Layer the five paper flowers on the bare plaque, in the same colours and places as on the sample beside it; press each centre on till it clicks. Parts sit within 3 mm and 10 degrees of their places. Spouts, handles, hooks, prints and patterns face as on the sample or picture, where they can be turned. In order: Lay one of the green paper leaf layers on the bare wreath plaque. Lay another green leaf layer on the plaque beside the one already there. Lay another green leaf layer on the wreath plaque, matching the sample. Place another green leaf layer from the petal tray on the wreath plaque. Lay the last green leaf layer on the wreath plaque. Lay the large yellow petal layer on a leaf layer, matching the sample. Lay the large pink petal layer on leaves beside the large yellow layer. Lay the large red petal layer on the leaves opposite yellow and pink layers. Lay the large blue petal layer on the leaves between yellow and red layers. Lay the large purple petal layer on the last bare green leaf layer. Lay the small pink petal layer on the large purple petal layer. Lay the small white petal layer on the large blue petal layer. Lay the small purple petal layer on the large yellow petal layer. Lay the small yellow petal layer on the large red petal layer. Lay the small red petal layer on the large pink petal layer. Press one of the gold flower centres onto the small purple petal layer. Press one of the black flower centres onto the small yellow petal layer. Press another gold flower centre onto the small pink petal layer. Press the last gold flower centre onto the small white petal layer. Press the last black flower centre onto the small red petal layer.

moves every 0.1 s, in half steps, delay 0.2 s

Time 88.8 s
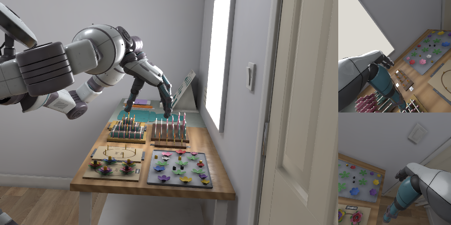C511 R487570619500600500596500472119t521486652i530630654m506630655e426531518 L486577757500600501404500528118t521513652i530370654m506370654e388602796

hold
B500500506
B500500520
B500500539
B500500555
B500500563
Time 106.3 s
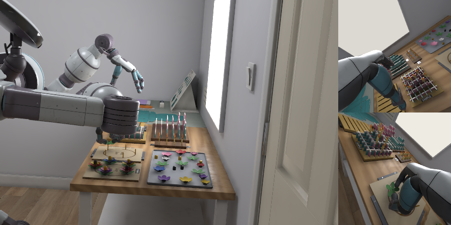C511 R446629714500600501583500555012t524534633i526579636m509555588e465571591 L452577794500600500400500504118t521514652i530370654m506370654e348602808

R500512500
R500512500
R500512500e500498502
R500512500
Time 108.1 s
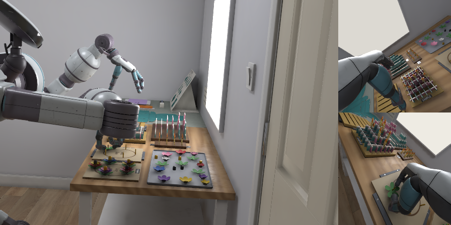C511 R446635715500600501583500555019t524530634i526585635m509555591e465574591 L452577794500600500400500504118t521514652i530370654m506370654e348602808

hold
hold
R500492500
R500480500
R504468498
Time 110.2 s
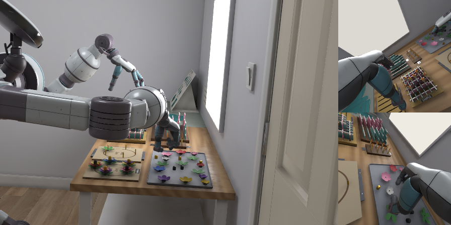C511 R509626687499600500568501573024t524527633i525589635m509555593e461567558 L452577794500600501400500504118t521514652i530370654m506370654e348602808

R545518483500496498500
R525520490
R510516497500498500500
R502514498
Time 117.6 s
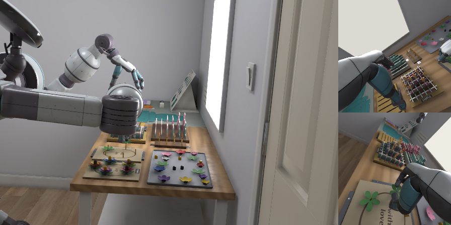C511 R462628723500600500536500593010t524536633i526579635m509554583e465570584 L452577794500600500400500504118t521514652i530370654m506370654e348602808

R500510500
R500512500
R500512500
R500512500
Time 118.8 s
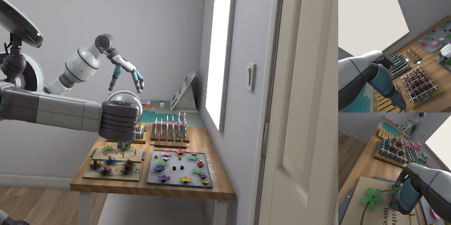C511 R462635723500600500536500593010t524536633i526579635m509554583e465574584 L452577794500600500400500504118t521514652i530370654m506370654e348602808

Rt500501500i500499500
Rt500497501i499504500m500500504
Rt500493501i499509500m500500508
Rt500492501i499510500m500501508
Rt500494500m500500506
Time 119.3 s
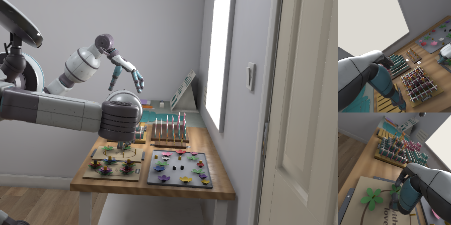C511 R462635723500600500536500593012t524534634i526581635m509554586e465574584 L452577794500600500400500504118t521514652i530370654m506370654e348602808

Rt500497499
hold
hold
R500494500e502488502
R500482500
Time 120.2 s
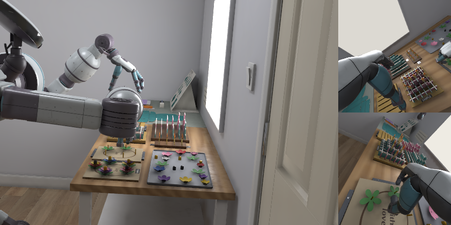C511 R462631723500600500536500593024t524527633i525589635m509554593e465572584 L452577794500600500400500504118t521514652i530370654m506370654e348603808

R586488475500504500500e499488478
R600494472500504500500e499494478
R608500469500506500500e498502474
R610498469500506500500e497502480
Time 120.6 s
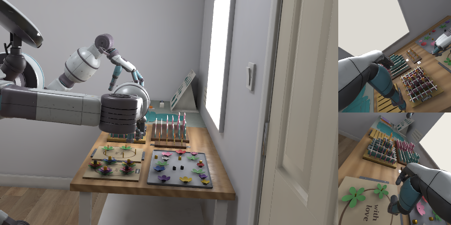C511 R475626719500600500538500592024t524527633i525589635m509554593e465568581 L452577794500600501400500504118t521514652i530370654m506370654e348602808

R610498467500506500500e499502488
R608500469500506500500e499504490
R610500469500506498500e500506498
R610500469500506498500e500506502
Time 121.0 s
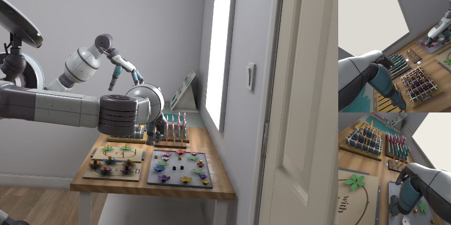C511 R497626713500600500542500591024t524527633i525589635m509554593e465568577 L452577794500600501400500504118t521514652i530370654m506370654e348602808

R608500469500506498500e500504504
R608500469500506500500e501504514
R602502470500506500500
R592506474500506498500
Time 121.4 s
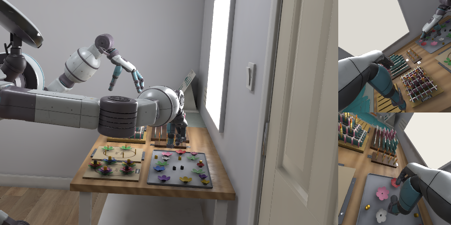C511 R519626706500600500545500589024t524527633i525589635m509554593e465569577 L452577794500600501400500504118t521514652i530370654m506370654e348602808

R569514480
R547518487500502498500
R526520494
R512518497
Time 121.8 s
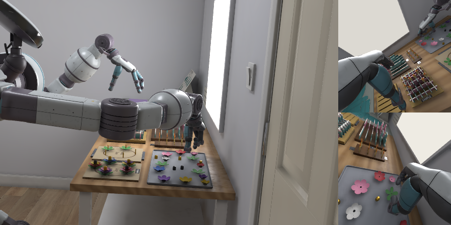C511 R536627701499600500548500588024t524527633i525589635m509554593e465572581 L453577794500600501400500504118t521514652i530370654m506370654e348602808

R504514500
R500510500
hold
hold
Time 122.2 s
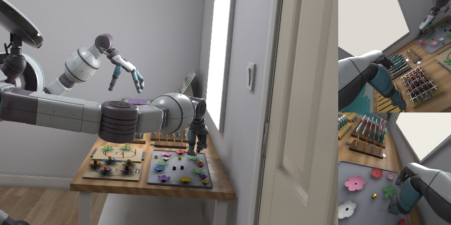C511 R539631700500600500548500588024t524527633i525589635m509554593e465575583 L452577794500600501400500504118t521514652i530370654m506370654e348602808

hold
R498506500e500494498
R498512500
R498520500500502500500
R498524502
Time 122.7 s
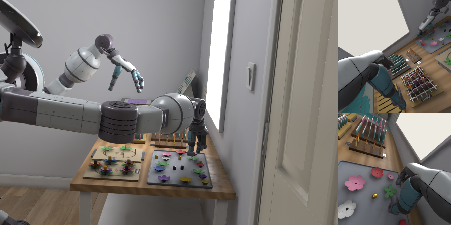C511 R538631701500600500548500588024t524527633i525589635m509554593e465575583 L452577794500600500400500504118t521514652i530370654m506370654e348602808

R498520502
R500514500
hold
hold
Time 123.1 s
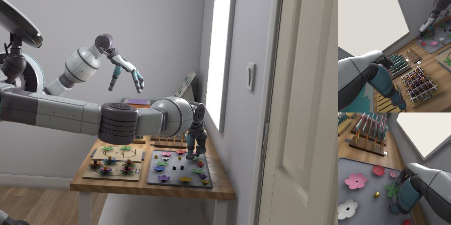C511 R538636701500600500549500587024t524527633i525589635m509554593e465576583 L453577794500600500400500504118t521514652i530370654m506370654e348602808

hold
Rt500501500i500499500
Rt500505500i500495500
Rt500508500i501492500
Rt500504500i500495500
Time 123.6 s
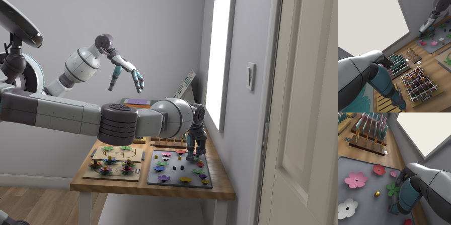C511 R538636701500600500549500587023t524528633i525588635m509554593e464577583 L452577794500600500400500504118t521514652i530370654m506370654e348602808

Ri500495500
Rt500500501i500497500
Rt500501500
Rt500499500i500500501
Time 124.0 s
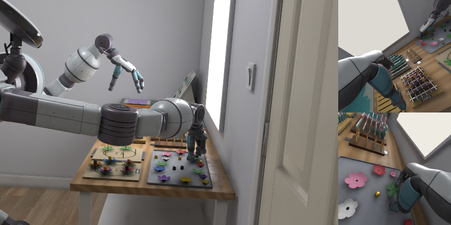C511 R538636701500600500549500587014t524533633i526581635m509554593e464577583 L452577794500600500400500504118t521514652i530370654m506370654e348602808

Rt500500499i500499500m500500498
Rm500500497
Rt500501500i500498499m500500497
Rm500500497
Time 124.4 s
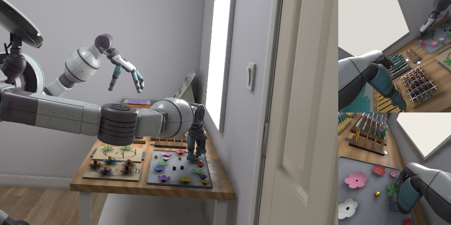C511 R538636701500600500549500587013t524533633i526580635m509554592e464577583 L452577794500600500400500504118t521514652i530370654m506370654e348602808

hold
Rt500501500m500500498
R500492500
R500478500i500499500
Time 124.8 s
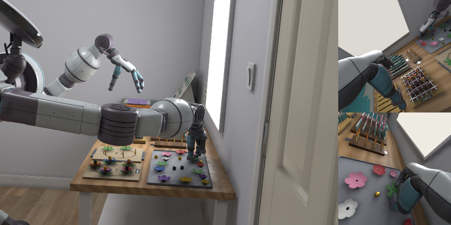C511 R538636701500600500549500587012t524534633i526579635m509554589e464577583 L452577794500600500400500504118t521514652i530370654m506370654e348602808

R496460500
R488450501500502500500
R470452502500506500500e503464482
R444468503500512500500e500464466
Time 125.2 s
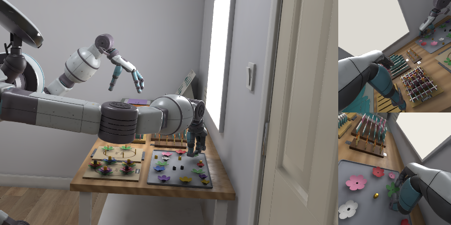C511 R537631701500600500549500587012t524534633i526579635m509554588e465575582 L453577794500600500400500504118t521514652i530370654m506370654e348602808

R422482503500518500500e499468458
R405494506500520500500e496476460
R399498506500522500500e496480466
R397500506500522502500e497482478
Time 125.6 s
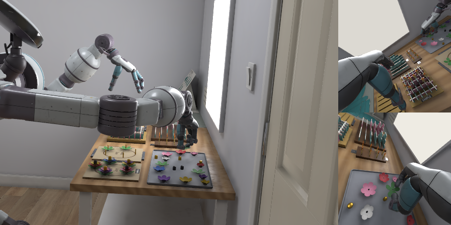C511 R525625701501600500557500582012t524534633i526579635m509554588e465568576 L452577794500600500400500504118t521514652i530370654m506370654e348603808

R397500506500522502500e499486486
R397502506498522502500e498490492
R397502506498522502500e500492500
R399500506500522502500e501494510
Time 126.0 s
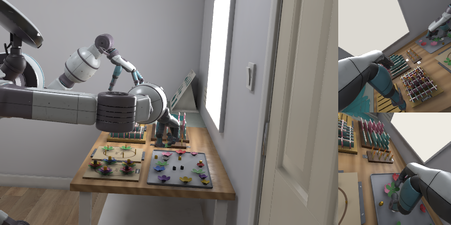C511 R505625703501600500569499572012t524534633i526579635m509554588e464565570 L452577794500600500400500504118t521514652i530370654m506370654e348603808

R405502506500520502500e503496516
R415504507500518500500e503498518
R434506506498514500500
R454510503498510502500
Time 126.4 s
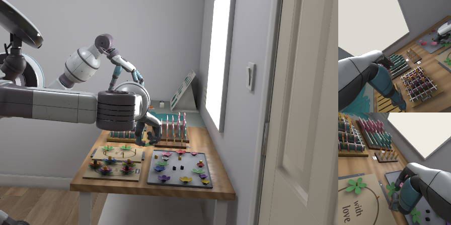C511 R485625704501600501579499561012t524534633i526579635m509554588e464564571 L452577794500600500400500504118t521514652i530370654m506370654e348603808

R476512501498506502500
R490512499
R498510500
hold
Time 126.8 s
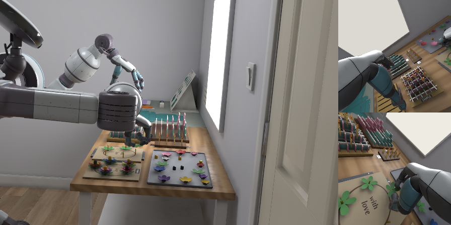C511 R477627704500600500583500556012t524534633i526579635m509554588e465565574 L452577794500600500400500504118t521514652i530370654m506370654e348603808

R500502500
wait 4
R500500500500502500500
R500502500500504500500
R500506500
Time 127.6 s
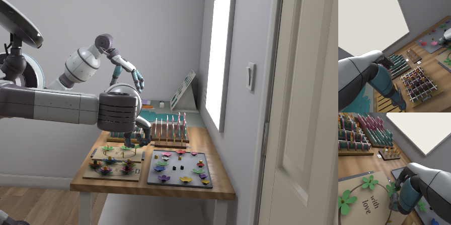C511 R476628704500600500583500556012t524534633i526579635m509554588e465565574 L452577794500600500400500504118t521514652i530370654m506370654e348603808

R500508500
R500510500
R500510500
R500512500
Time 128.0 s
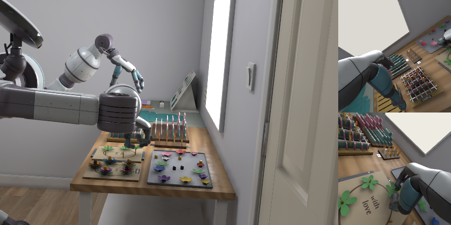C511 R476629704500600500584500554012t524534633i526579635m509554588e465566574 L452577794500600500400500504118t521514652i530370654m506370654e348603808

R500512500
R500512500
R500512500
R500512500e500502500
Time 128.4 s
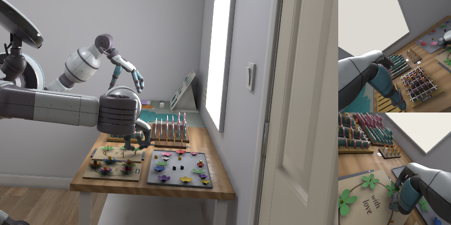C511 R476631704500600500584500554012t524534633i526579635m509554588e465568574 L452577794500600500400500504118t521514652i530370654m506370654e348603808

R500512500
R500510500
R500510500
hold
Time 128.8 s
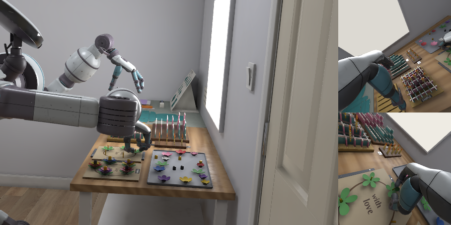C511 R476633704500600500584500554012t524534633i526579635m509554588e465568575 L452577794500600500400500504118t521514652i530370654m506370654e348603808

hold
hold
hold
Rt500497500i499504500m500500502
Rt500494500i499509500m500500504
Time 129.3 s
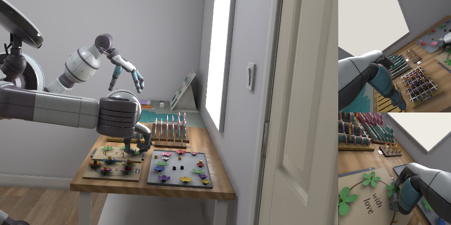C511 R476635704500600500584500554012t524534633i526579635m509554588e465569575 L452577794500600500400500504118t521514652i530370654m506370654e348603808

Rt500493501i499510500m500500505
Rt500496500
hold
R500494500
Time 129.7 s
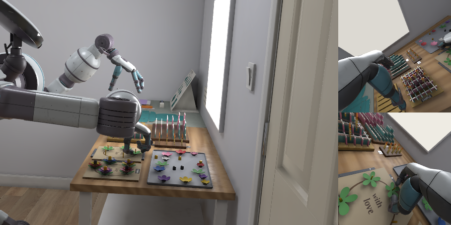C511 R476635704500600500584500554022t524528634i525588635m509554592e465569575 L452577794500600500400500504118t521514652i530370654m506370654e348603808

R500482500
R502468498
R506460492e499472490
R521462477e498472474
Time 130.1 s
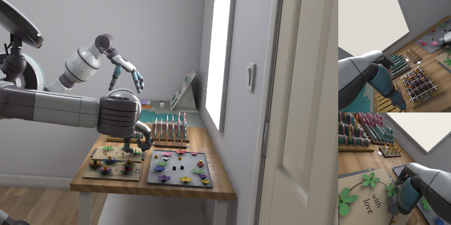C511 R476633704500600500584500554024t524527633i525589635m509554593e465569575 L453577794500600500400500504118t521514652i530370654m506370654e348603808

R541472456e493480451
R556488437e490492435
R567494428e485494425
R569502424e483500423
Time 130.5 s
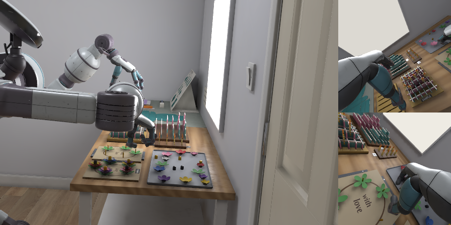C511 R482626699500600500584500554024t524527633i525589635m509554593e464564570 L452577794500600500400500504118t521514652i530370654m506370654e348603808

R571498424e481500427
R567502428e482502437
R560506436e483502447
R547514449e487506459
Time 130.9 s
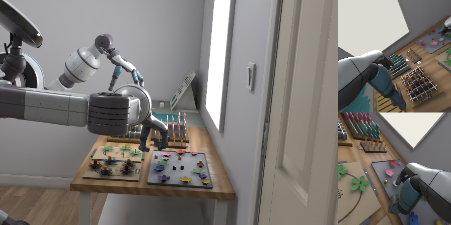C511 R496626683500600500584500554024t524527633i525589635m509554593e461563555 L452577794500600500400500504118t521514652i530370654m506370654e348603808

R530518466
R517520481500500500500
R506518492
R502514498
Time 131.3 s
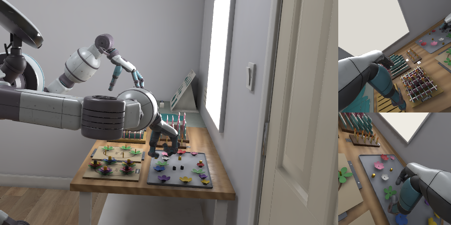C511 R504628674500600500584500554024t524527633i525589635m509554593e458564547 L452577794500600500400500504118t521514652i530370654m506370654e348603808

R500508500
R500504500
hold
hold
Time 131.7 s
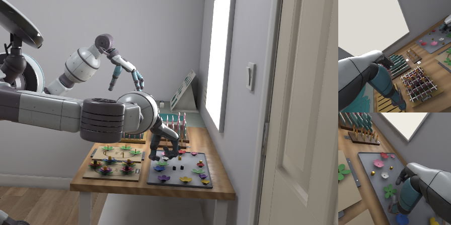C511 R505631673500600500584500554024t524527633i525589635m509554593e457566546 L452577794500600500400500504118t521514652i530370654m506370654e348603808

hold
R500506500
R500512502
R500520502
R500522500
R498520500
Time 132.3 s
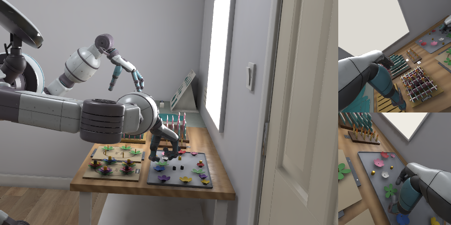C511 R505632673500600500584500554024t524527633i525589635m509554593e457567546 L452577794500600500400500504118t521514652i530370654m506370654e348603808

R500514500
hold
hold
R500500500
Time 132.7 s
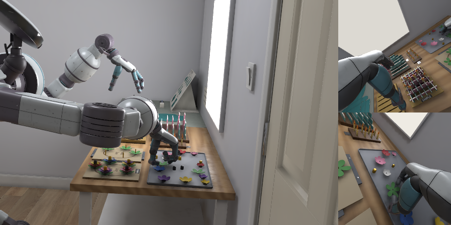C511 R505636673500600500584500554024t524527633i525589635m509554593e457570546 L452577794500600501400500504118t521514652i530370654m506370654e348603808

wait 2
Rt500504500i500497500
Rt500505500i501493500
Ri500495500
Ri501495500
Rt500502500i500495500
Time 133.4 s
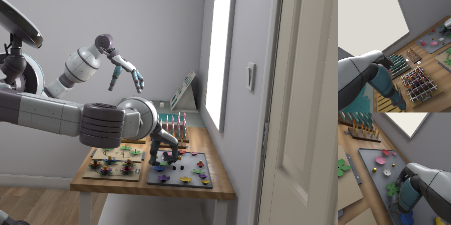C511 R505636673500600500584500554019t524530633i525586635m509554593e457570546 L452577794500600500400500504118t521514652i530370654m506370654e348603808

hold
Rt500503500i500498500
Rt500500499m500500499
Rm500500497
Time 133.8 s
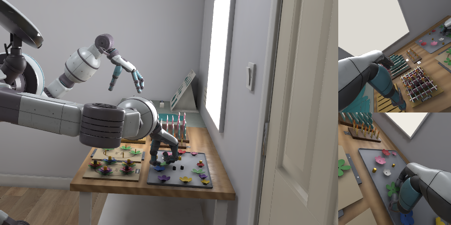C511 R505636673500600500584500554013t524533633i526580635m509554593e457570546 L452577794500600500400500504118t521514652i530370654m506370654e348603808

Rt500500499i500498500
Rm500500497
Rm500500498
Rt500501500m500500498
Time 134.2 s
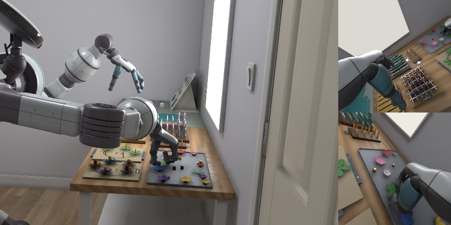C511 R505636673500600500584500554013t524533633i526579635m509554591e457570546 L452577794500600500400500504118t521514652i530370654m506370654e348603808

R500498500
R500484500i500498499e500484498
R498468500e500476498
R494454504e500470498
